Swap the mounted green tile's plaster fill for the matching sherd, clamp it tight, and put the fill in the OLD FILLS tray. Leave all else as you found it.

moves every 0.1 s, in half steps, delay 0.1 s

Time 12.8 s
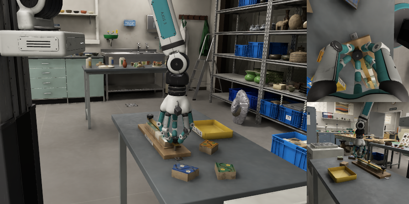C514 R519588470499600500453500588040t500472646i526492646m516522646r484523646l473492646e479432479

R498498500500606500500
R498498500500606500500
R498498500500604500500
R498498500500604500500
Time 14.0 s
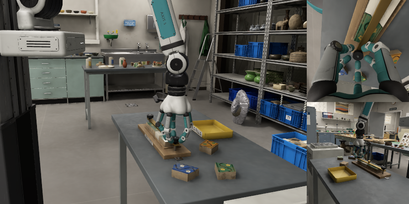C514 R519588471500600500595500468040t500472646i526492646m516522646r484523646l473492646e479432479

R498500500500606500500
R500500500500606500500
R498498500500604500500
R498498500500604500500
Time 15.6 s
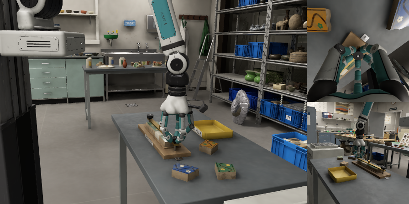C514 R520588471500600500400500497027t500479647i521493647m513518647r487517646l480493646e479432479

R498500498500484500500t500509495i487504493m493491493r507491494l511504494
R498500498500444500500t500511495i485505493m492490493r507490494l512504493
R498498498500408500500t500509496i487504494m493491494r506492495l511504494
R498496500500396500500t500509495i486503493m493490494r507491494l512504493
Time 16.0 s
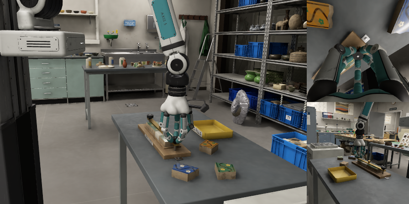C514 R520588471500600500402500479024t500480646i520494646m512517646r489515645l481493646e479432479

R498498500500396500500t500511495i484503492m492487493r509490493l514505492
R498498500500394500500t500512494i482503490m491486491r510488491l516506491
R498496500500394500500l515506491
R498498500500394500500
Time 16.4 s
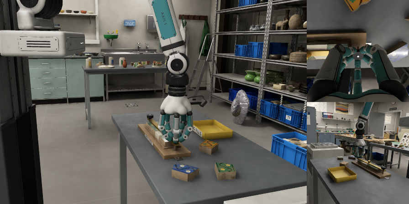C514 R519588471500600500446500416023t500481646i520495646m512517646r489515645l481494646e479432479

R498498500500394500500
R498496500500394500500
R498496500500396500500
R498496500500396500500
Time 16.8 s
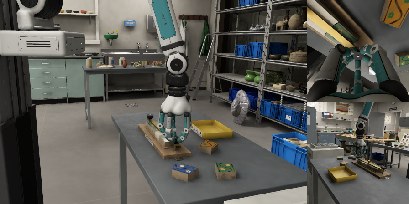C514 R519588471500600499532499405023t500481646i519495646m512517646r489515645l481494646e479432479

R498496500500394500500
R498496500500394502500
R498496500500394502500
R498496500500394500500
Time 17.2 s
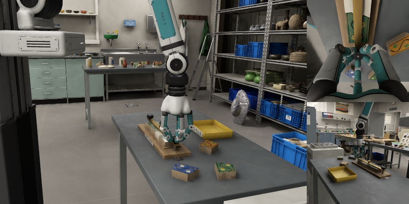C514 R519588471500600500590500456023t500481646i519495646m512517646r488515645l481494646e479432479

R498496502500396500500i482502491l516505491
R498496502500396500500
R496496501500394500500
R496496501500394500500
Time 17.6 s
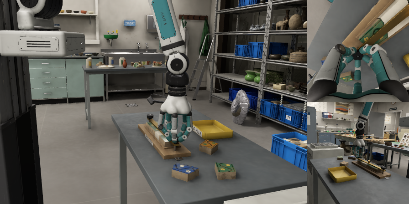C514 R520588471500600500597500523023t500481646i519494646m512517646r488515645l481494646e479432479

R496496503500394500500
R496496503500396500500
R496496501500396500500i483501491r511489492l516506491
R496496501500394502500
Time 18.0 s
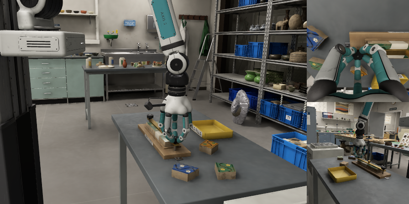C514 R520588471500600500551500586023t500481646i519494646m511517646r488515645l481494646e479432479

R496496501500394502500
R496496501500394500500
R496496501500396500500
R496496501500396500500t500509495i487501493m493490494r508492494l512505493
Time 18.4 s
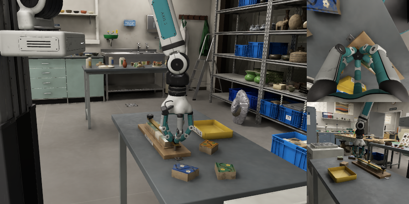C514 R520588471500600500474500597023t500481646i519494646m512516646r489515645l481494646e479432479

R496496501500394500500t500503498i495500498m498496498r503497498l504502498
R496496501500400500500t500499500i500501500m500501500r499500500l499500500
R496498501500434500500i501500500r499501500
Rm500501500l499500500
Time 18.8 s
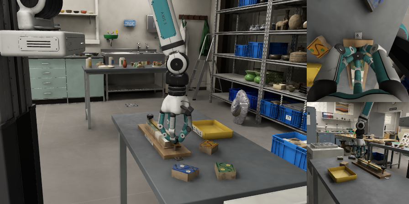C514 R520588471500600500414500551025t500479646i520494647m512517646r488515645l480493646e479432479

Rt500500499m501501500r500501500
Rt500498500i502499500m502502500r499503500l497500500
Rt500494499i505497499m504505500r497505500l494499499
R498498498502504500500t500493500i506497500r497505501l494498500
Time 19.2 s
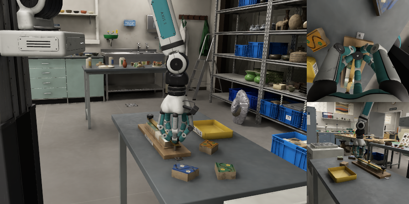C514 R519588471500600500409500542028t500478646i522494647m513518646r487517646l479493646e479432479

R500498498502538500500t500495500i504498500l496499500
R500498498500580500500t500499501m501501501r499503501
R498498500500602500500
R498498500500606500500r499501500
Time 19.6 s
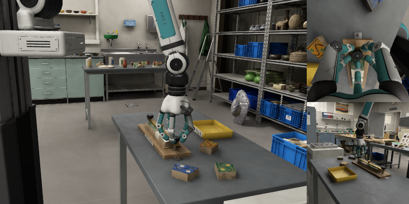C514 R519588471500600500425500567039t500471647i526491646m516523646r484521646l473492646e479432479

R500498498500604500500l500500501
R500498498500604500500
R498498500500606500500
R498498500500606500500
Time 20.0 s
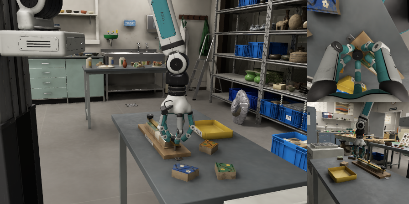C514 R520588471500600500495500600039t500472647i526491646m516522647r484522646l473492647e479432479

R498498500500604500500
R500498498500604500500
R500498498500606500500
R498498498500606500500
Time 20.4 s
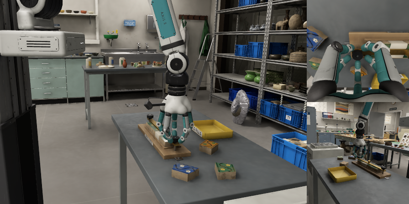C514 R520588471500600500575500567039t500472647i526491646m516522647r483522646l473492647e479432479

R498498500500606500500
R498498500500604500500
R498500500500604500500
R498500498500606500500
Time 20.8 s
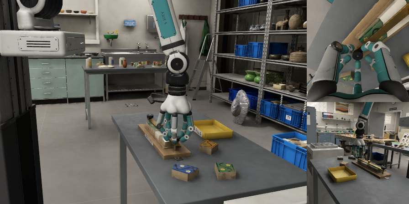C514 R520588471500600500600500494039t500472647i526491646m516522647r483522646l473492647e479432479

R500498498500606498500
R500498498500604498500
R498498500500604500500
R498498500500606500500
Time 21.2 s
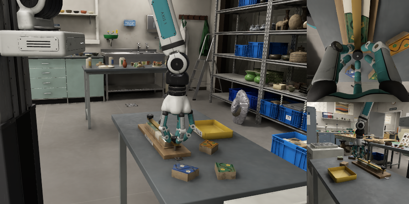C514 R520588471500600500566500424039t500472647i526491646m516522647r483522646l473492647e479432479

R498498498500606500500
R498498498500604500500
R498498498500604498500
R498498500500606498500
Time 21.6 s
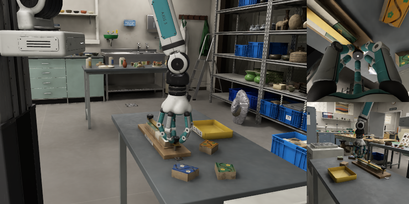C514 R520588471499600500502500400039t500472647i526491646m516522647r483522646l473492647e479432479

R498498500500606500500
R500498500500604500500
R500500498500604500500t500501500l501500500
R498500498500606500500t500505500i497501501m498497500r502498501l504501500
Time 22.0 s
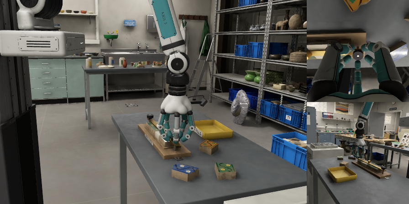C514 R520588471500600500424500436039t500472647i526491646m516522647r483522646l473492647e479432479

R498498498500606498500t500506500i494502501m497496500r504495501l506501500
R498498500500582498500t500506500i493502500m497496500r503496500l506502500
R498498500500540500500t500506499i494502499m497495499r504495499l506502499
Ri495502499m497495499r503496499l505502499
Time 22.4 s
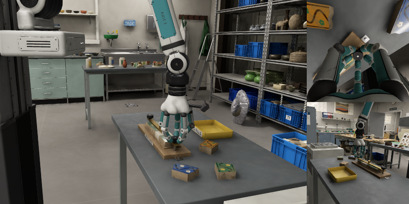C514 R520588471500600500400500493031t500478647i522492647m514519647r486519647l478493647e479432479

Rt500504498i495502498m497496498r504495498l505501498
Rt500508495i489504494m493491494r507490494l510503494
R498498498500476500500t500513493i483506490m490486490r511485490l516505490
R498498498500434500500t500513493m490486490
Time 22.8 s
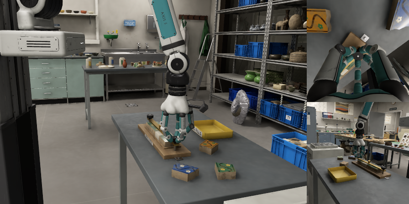C514 R520588471500600500400500496025t500480646i519494646m512517646r488516646l482494646e479432479

R498496500500404500500l515506491
R498496500500396500500i484504491
R498496498500394500500m492485492l514507492
R498496498502394500500
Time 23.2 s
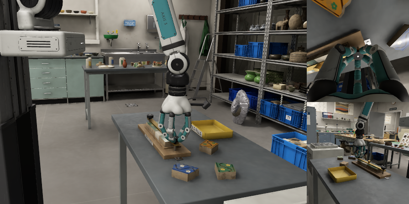C514 R520588471500600500426499433024t500480646i518494646m511517646r488516646l482493645e479432479

R498496498502394500500
R498496498500396500500
R500496498500396500500
R500496500500394500500i484504491m493485491l514508492
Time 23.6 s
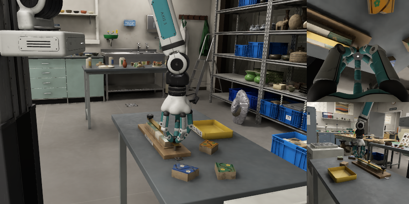C514 R520588471500600500496500400024t500480646i518494646m511517646r488516646l482493646e479432479

R500496500500394500500
R500496498500394500500
R500496498500394500500
R500496500500396500500
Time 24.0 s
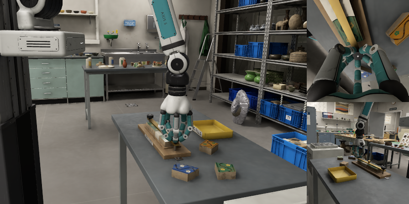C514 R520588471500600500561500421024t500480646i518494646m512517646r488516646l482494646e479432479

R500496500500396500500
R500496500502394500500
R500496500502394500500
R500496500500394500500
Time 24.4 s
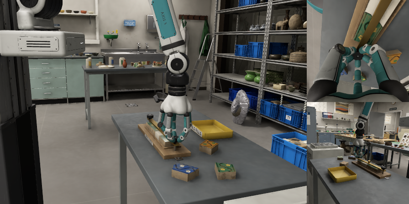C514 R520588471500600500599500488024t500480646i518494646m512517646r488516646l482494646e479432479

R500496500500394498500
R498496500500396498500
R498496500500396500500
R498496500500394500500
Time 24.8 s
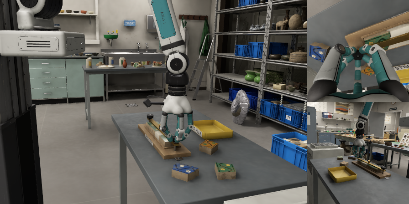C514 R520588470500600500578500562024t500480646i518493646m512516646r489516646l482494646e479432479

R498496500500394500500
R498496500500394500500
R498496500500394500500
R498496500500396500500
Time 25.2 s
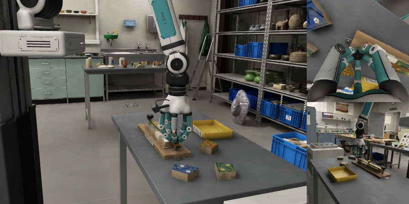C514 R520588471500600500510500599024t500480646i518493646m512516646r489516646l482494646e479432479

R498496500500396500500
R498496500500394500500t500508496i489503494m496490494r506491494l509504495
R498496500500394500500t500502499i497501499m499497499r501498499l502501499
R498496500500406500500t500499500i501500500m500501500r500501500l499500500
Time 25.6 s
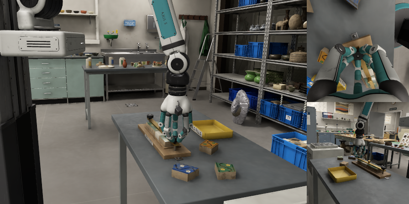C514 R520588471500600500429500570024t500480646i519493646m512517646r488516646l482494646e479432479

R498496500500444500500
R498498498500480500500t500499500m500500499r500501500l499500500
R498498498i500499500m501500500r500501500
Rt500496499i503498499m503502499r498503499l496499499
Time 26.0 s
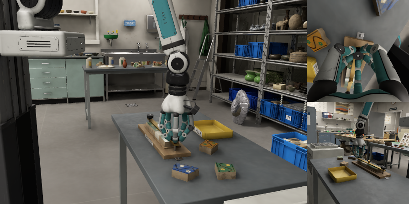C514 R520588471499600500409500541028t500478647i520493646m513519646r488518647l480493646e479432479

Rt500494500i507497500m505505500r496505500l493498500
R498498500500510498500i506498500
R498498500500546498500m502503501l496499501
R498498500502582500500
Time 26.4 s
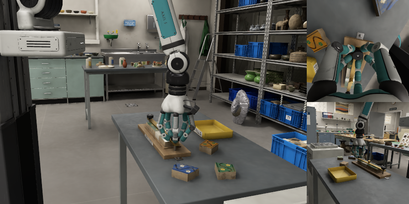C514 R520587471500600500410500544038t500473646i525491646m516522646r485521646l475491646e479432479

R498498498502598500500
R500500498500600500500
R500498498500600500500
R498498500500602500500
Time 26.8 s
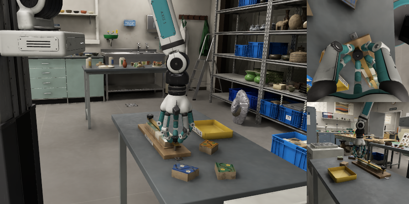C514 R520588471500600500466500594040t500472647i527491646m517523647r484523647l474491647e479432479

R498498500500602500500
R498498500500600500500
R498498498500600500500
R498498498500600500500t500502500i499501500m499498500r501498500l502501500
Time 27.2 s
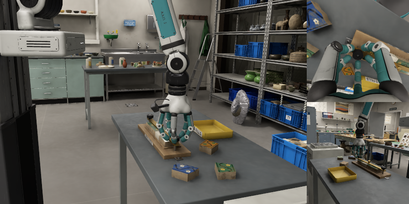C514 R520587471500600500541500591040t500472647i527491646m517523647r484523647l474491647e479432479

R498498500500600500500t500505500i495502500m496495500r503496500l505502500
R498498500500592500500t500505500i492503500r503496500
R498498498500554500500t500505500i496502500m497496500r503496500l505502500
R500500498500518500500t500505500i495502500m497495500r503496500l505502500
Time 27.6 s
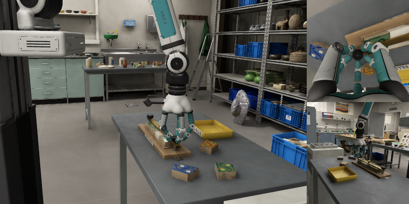C514 R520587471500600500587500549033t500476647i523492647m514520647r485520647l477492647e479432479

Rt500505500i496501500m497496500r503496500l505502500
R498498500t500503498i494502497m496495497r503496497l505502497
R498498500500490500500t500508495i488504493m492490493r506491494l511504493
R498500500500454500500t500512493i483506490m489485489r510486490l517506489
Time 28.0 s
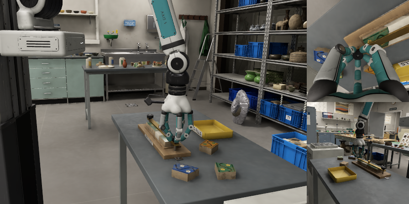C514 R520587471500600500591500542026t500479647i520494647m513517648r488517647l480494647e479432479

R498498500502420500500i484505491r510487491
R498496498502404500500i484504491
R500496498500402500500
R500496500500402498500i484503491
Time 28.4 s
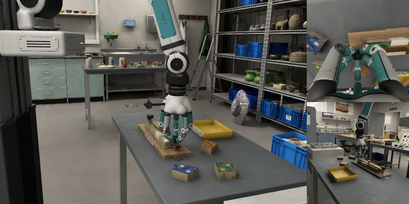C514 R520588471500600500559500581023t500481646i518495646m511516646r488515646l481493646e479432478

R500496500500400498500r510488492l515507491
R500496500500400500500
R500496500500402500500
R498496500500402500500
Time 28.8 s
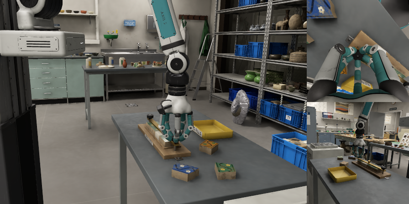C514 R520588471500600500489500599023t500481646i518495646m512516646r488515645l481493646e479432479

R498496500500402500500
R500496500500402500500
R498496498500410500500
R498494498502446500500
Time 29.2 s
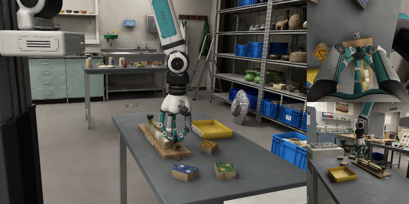C514 R520587471499600500419500559023t500481646i518494646m512516646r489516646l481493646e479432479

R498492500
hold
Ri484503491r509489492l515508491
hold
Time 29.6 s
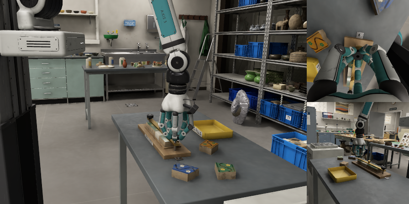C514 R520586471499600500411499546023t500481646i518494646m512516646r489516646l481493646e478431479

R498498498500500498500
hold
hold
R498480500500502500500
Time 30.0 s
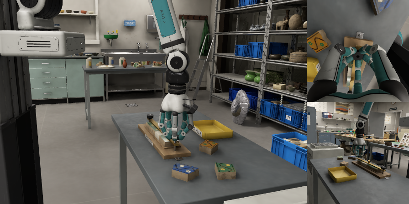C514 R520586471500600500411500546023t500481646i518494646m512516646r489516645l481494646e478431479

R502462498500510500500
R518458483500542500500
R536466468500576500500
R547480461500598500500
